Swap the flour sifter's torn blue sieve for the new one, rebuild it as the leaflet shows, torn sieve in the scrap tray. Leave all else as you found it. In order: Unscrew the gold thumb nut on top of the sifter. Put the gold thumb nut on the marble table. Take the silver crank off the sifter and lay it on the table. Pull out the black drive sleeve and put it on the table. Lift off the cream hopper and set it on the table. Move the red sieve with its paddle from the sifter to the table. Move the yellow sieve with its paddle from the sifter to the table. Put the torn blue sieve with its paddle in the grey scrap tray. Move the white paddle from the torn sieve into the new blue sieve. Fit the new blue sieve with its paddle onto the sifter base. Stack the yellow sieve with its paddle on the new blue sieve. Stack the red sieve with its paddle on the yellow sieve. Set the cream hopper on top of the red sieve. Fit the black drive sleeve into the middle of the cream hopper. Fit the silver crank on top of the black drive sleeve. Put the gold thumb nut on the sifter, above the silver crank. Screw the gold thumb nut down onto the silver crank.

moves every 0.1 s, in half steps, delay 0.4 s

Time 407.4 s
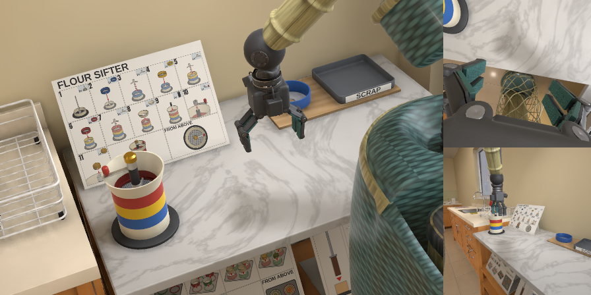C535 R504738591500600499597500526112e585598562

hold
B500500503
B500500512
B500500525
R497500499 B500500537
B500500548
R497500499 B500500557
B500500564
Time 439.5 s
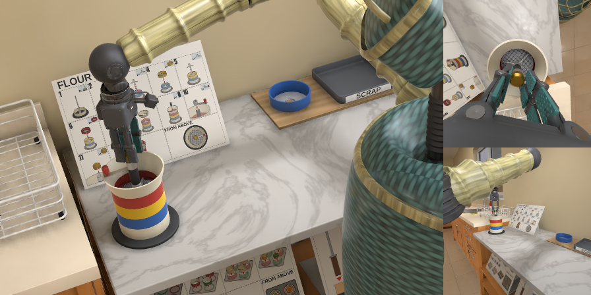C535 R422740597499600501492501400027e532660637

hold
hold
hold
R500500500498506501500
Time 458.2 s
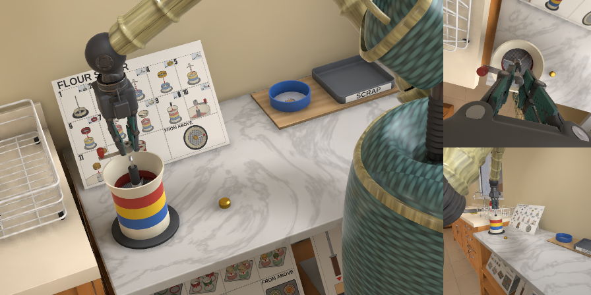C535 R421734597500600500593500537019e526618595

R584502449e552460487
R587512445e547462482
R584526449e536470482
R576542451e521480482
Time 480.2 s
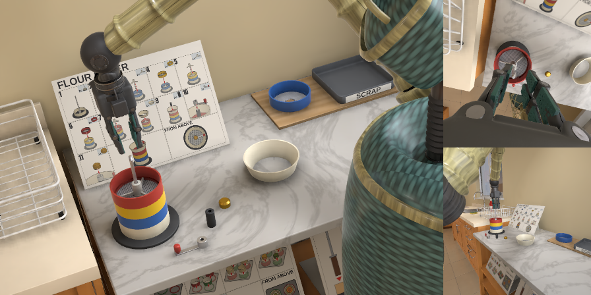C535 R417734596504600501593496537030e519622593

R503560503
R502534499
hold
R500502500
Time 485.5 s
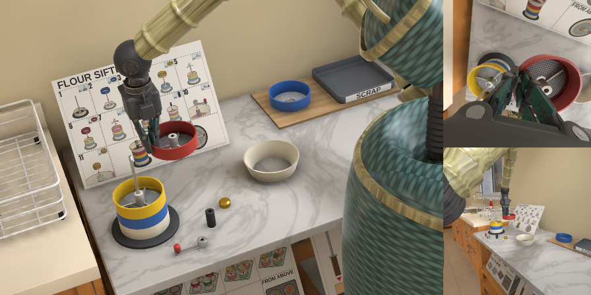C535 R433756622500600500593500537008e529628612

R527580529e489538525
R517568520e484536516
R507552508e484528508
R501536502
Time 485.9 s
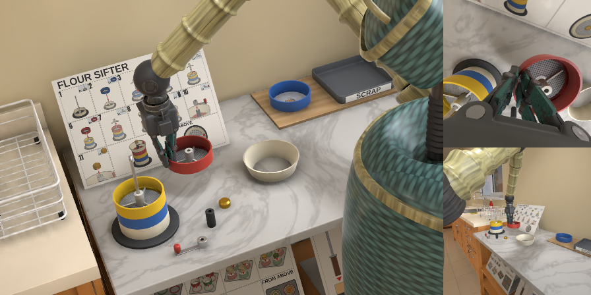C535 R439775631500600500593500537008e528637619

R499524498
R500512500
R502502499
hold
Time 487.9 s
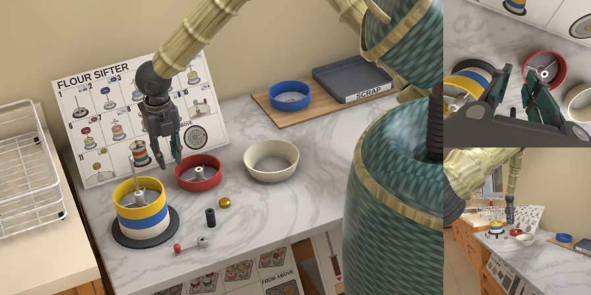C535 R437766627500600500593500537030e529633616

R459420448e494472462
R457424447e490476463
R451442441e477486461
R446466434e463498460
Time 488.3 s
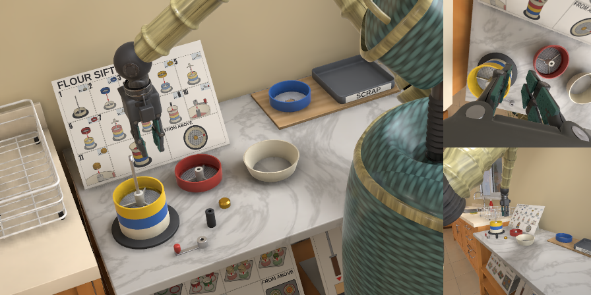C535 R428748616500600500593500537030e529625607

R441492425e452508457
R442514427e446518457
R459550448e449528475
R481584475e456536496
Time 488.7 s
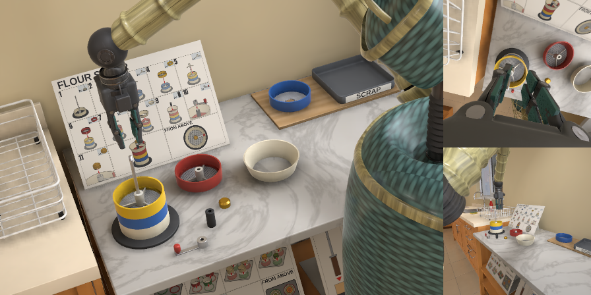C535 R418735603500600500593500537030e524622599

R496596495e464540506
R501592502e471538508
R502570499e477530508
R499546498
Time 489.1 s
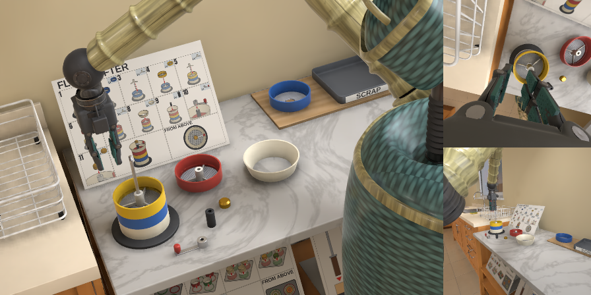C535 R409744592501600500593499536030e512628593

R500522500
R503506501
hold
hold
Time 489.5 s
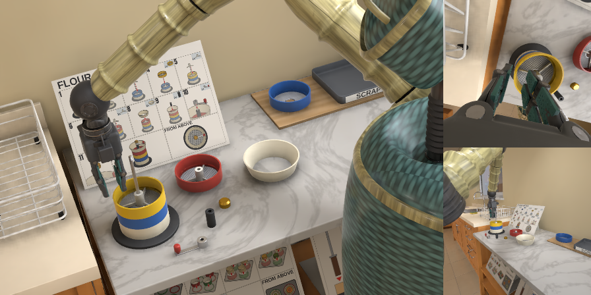C535 R408760592500600500593500537030e507635594

hold
hold
R499512498
R499524498
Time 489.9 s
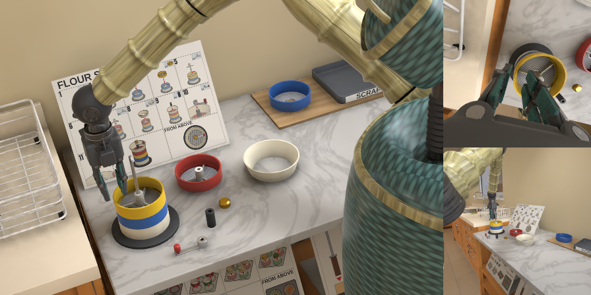C535 R409761592500600500593500536030e507635594

R497532499
R497534499
R500532500
R500524500
R502514499
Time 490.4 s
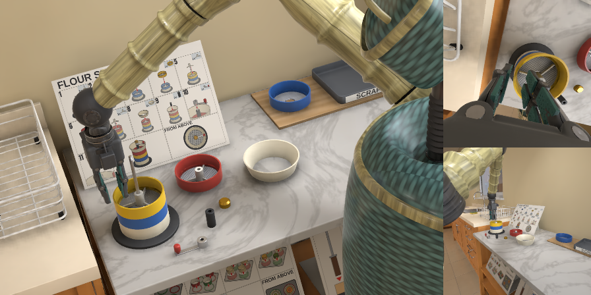C535 R408765592500600500593500536030e505637594

hold
hold
R500500500500500500470
hold
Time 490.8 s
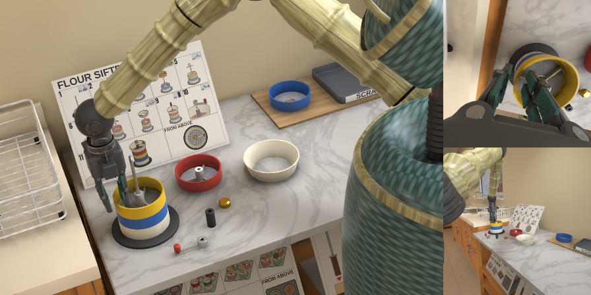C535 R408771592500600500593500536030e503640594

hold
hold
R499496498
R499480498e509492503
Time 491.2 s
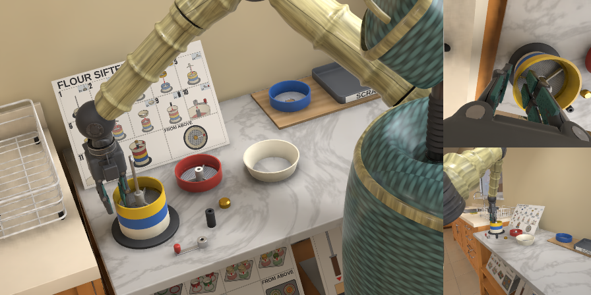C535 R408771592500600500593500536024e503640594

R500458500e518482503
R500432500e525468498
R502414499e530460496
R500404500e534458493
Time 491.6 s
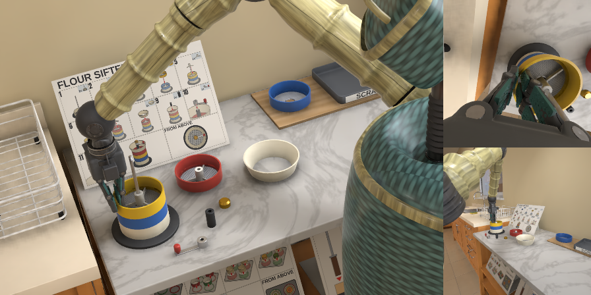C535 R408771592500600500593500536008e503639594

R500404500e534460493
R499404498e531462492
R499408498e529466492
R500428500e523474492
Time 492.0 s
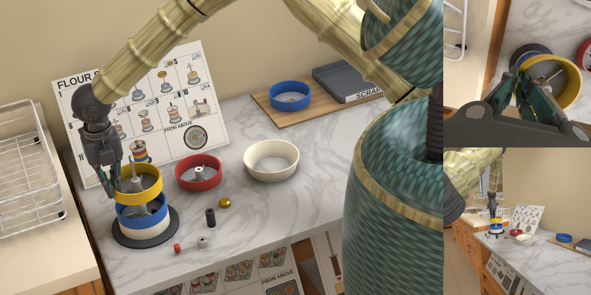C535 R408755592500600500593500536008e510631593

R500452500e515484495
R497476499
hold
R500498500
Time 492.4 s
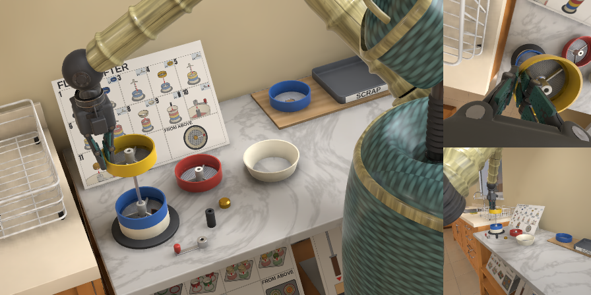C535 R408735592500600500593500537008e516623591

hold
hold
hold
R519498500
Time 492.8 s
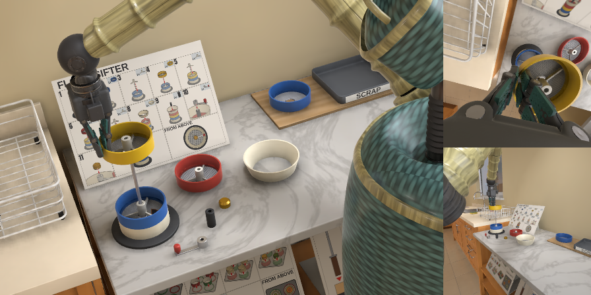C535 R408730592500600500593500537008e517622591

R544498500
R572494501
R592494503e568458515
R599506505e570462519
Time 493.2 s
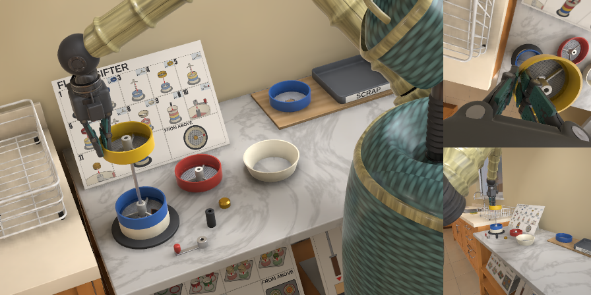C535 R409730592500600500593500537008e518622591

R599524505e561472518
R592546505e547482516
R585560503e532490514
R579566503e523496513
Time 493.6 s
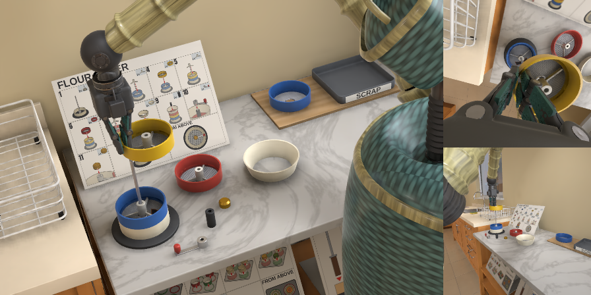C535 R425730592499600500593501537008e532613594

R579568503e518498511
R579568503e513498508
R579568503e508500506
R581570502e504502505
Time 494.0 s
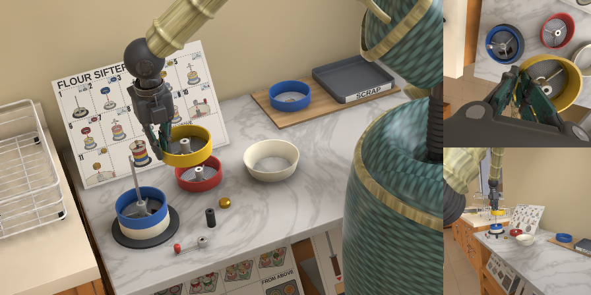C535 R445741593499600500593501537008e541610598

R579568503e499502503
R579568503e491504499
R578568501e484506497
R577570502e475510494
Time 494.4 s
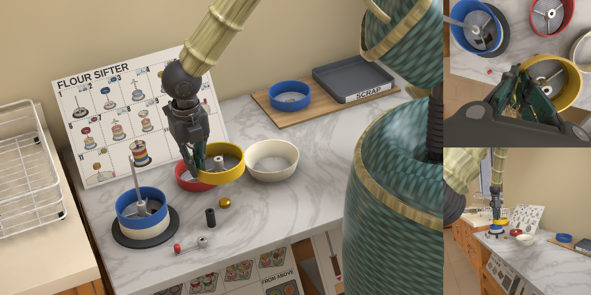C535 R463757594499600500593501537008e543610599

R568568502e463514489
R547564501e451520487
R523556501e447524488
R508542499e454524490
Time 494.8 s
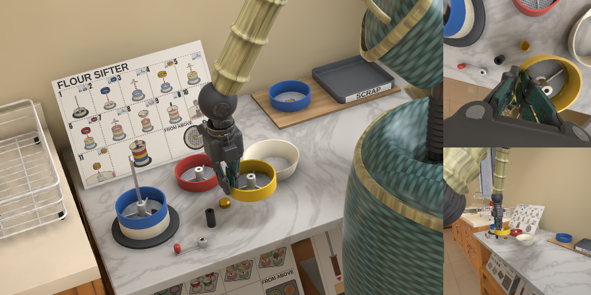C535 R480773594499600500593501537008e540612599

R502526499e470516493
R501512497e484510497
Re495502497
hold
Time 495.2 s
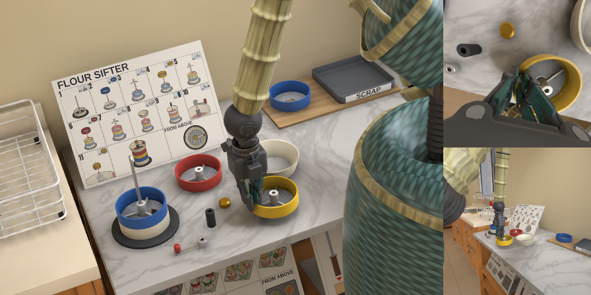C535 R489786595500600500593500537008e529616597

hold
R500500500500500500522
hold
hold
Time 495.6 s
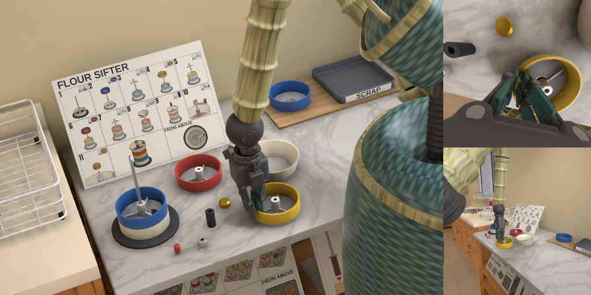C535 R489789595500600500593500537008e527618597

hold
R500488500
R500470500
R487448498
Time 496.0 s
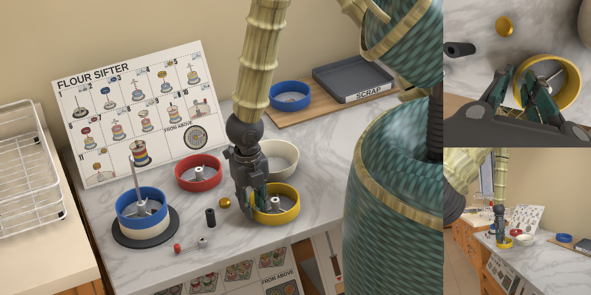C535 R489789595500600500593500537030e527618597

R465432497e557474513
R442426498e551480514
R428428499e535488511
R421430497e522494508
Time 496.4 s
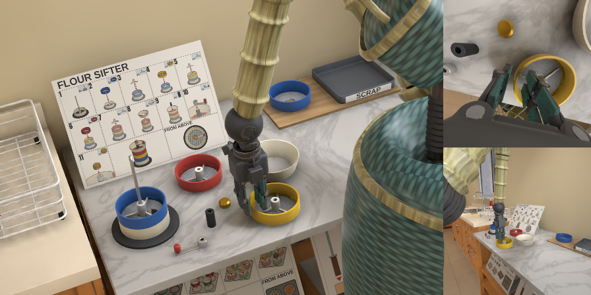C535 R488783595500600500593500537030e533614597

R417430496e512498504
R418430496e504498501
R418430496e499498498
R418430496e492500496
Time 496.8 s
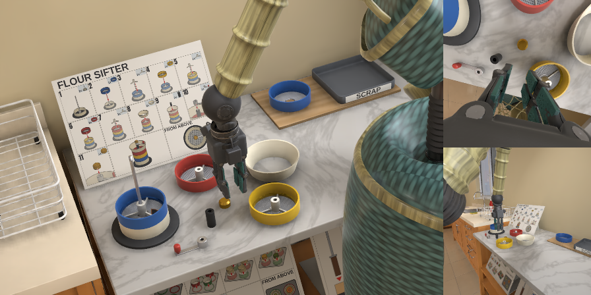C535 R473767594500600500593500537030e542610599

R418430496e487502494
R417430496e484504491
R418432496e479506488
R412444496e465512489
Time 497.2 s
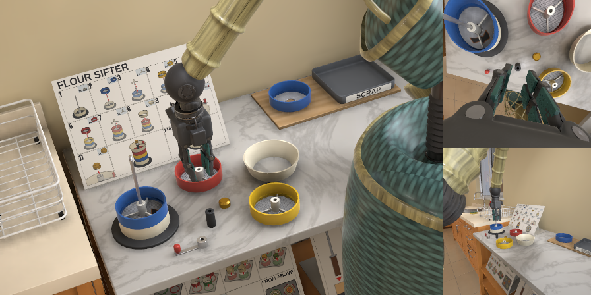C535 R456751593500600500593500537030e542610599

R406468496e446524489
R398488496e430536487
R393498496e423544484
R403516494e423550486
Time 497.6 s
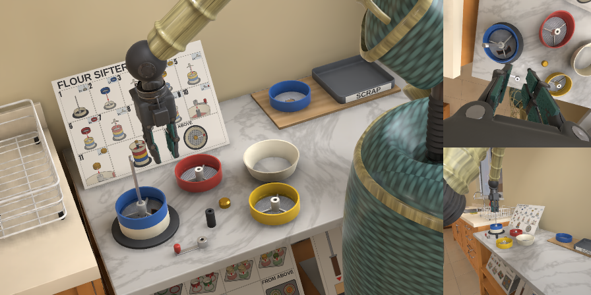C535 R437736593500600500593500537030e536612596

R423546496e430554492
R449576498e440552497
R479598501e453548503
R498604501e465544508
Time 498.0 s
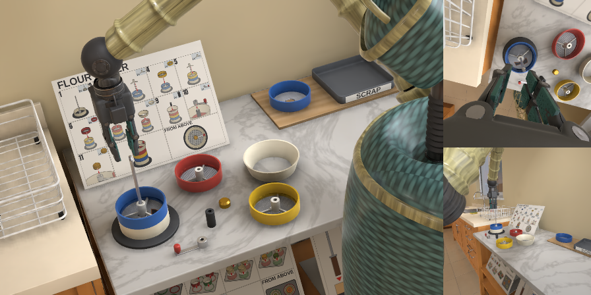C535 R415735592501600500593499537030e520621593

R504604501e466544507
R502586499e470538506
R500564500e478528503
R502538499e486516503
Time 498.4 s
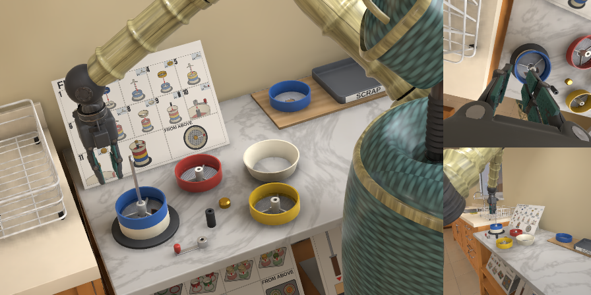C535 R408754592501600500593499536030e509632594

Re496506501
hold
R500500500
hold
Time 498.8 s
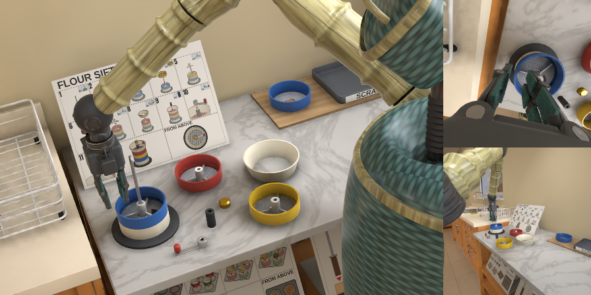C535 R408769592500600500593500536030e504639595

hold
R499510498
R499522496
R499534498
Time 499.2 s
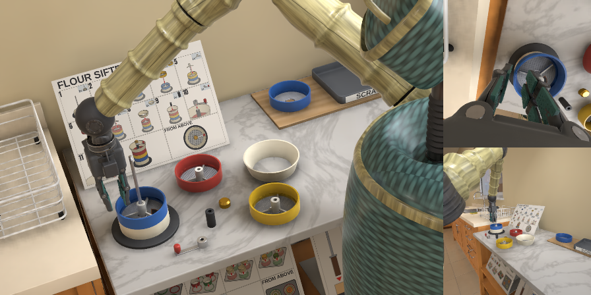C535 R408769592500600500593500536030e504639595

R500536500
R500532500
R499524498
R499514498
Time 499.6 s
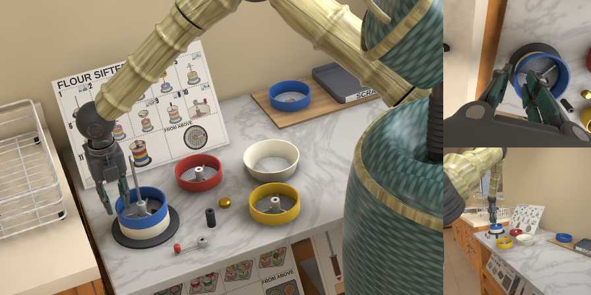C535 R408774592500600500593500536030e502641595

hold
hold
R502498499500498500470
hold
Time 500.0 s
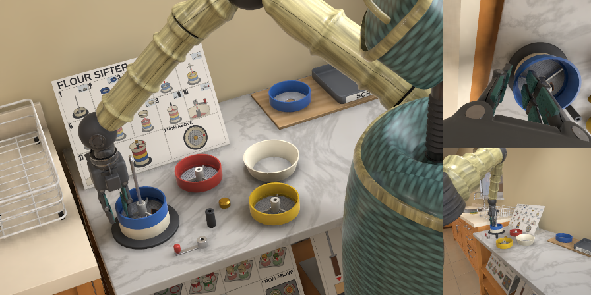C535 R408779592500600500593500536030e500644594

R500500500
hold
hold
hold
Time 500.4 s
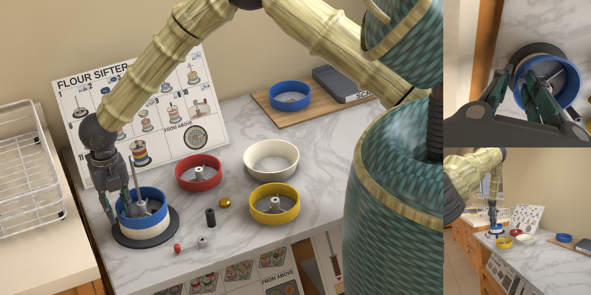C535 R408779592500600500593500537010e500644594

R500490500
R500474500e511486503
R500450500e520474502
R502428499e527464497
R499412498e532456496
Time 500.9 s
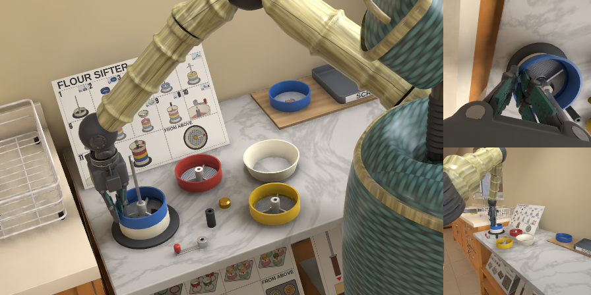C535 R408779592500600500593500537008e500644594

R499406498e532456496
R500406500e532458494
R500408500e532462494
R499410498e531464492
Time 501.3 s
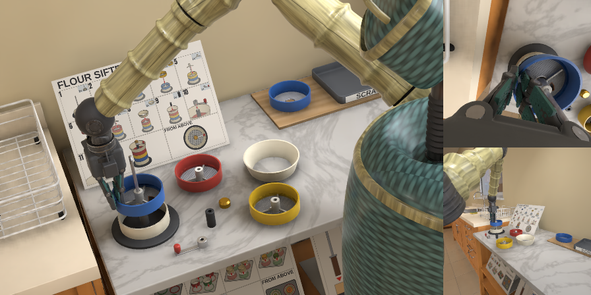C535 R408764592500600500593500537008e506636594

R499408498e529466492
R500422500e525472494
R500444500e517482494
R498466501e509490495
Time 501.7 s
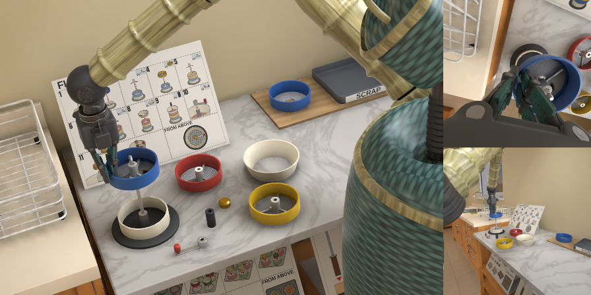C535 R408744592500600500593500537008e513627593

R498486501e503496497
Re500498500
R499500498502502499500
hold
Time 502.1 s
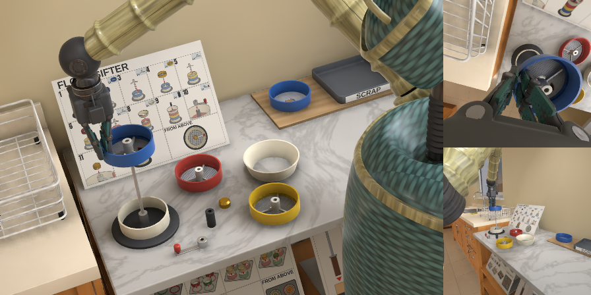C535 R408731592500600500593500537008e517623592

R501498497500500500500
R509498508
R524496521
R542494539e537488528
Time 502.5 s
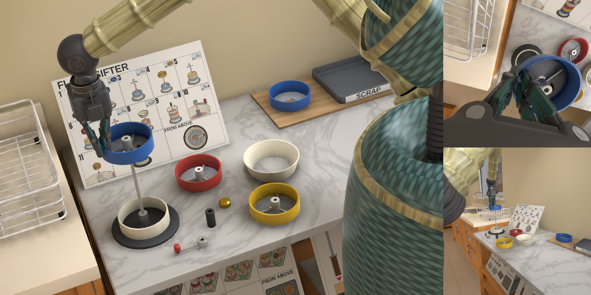C535 R408730592500600500593500537008e517622591

R561494556e553484539
R574498570e563484544
R579504573e566486545
R579510573e565490544
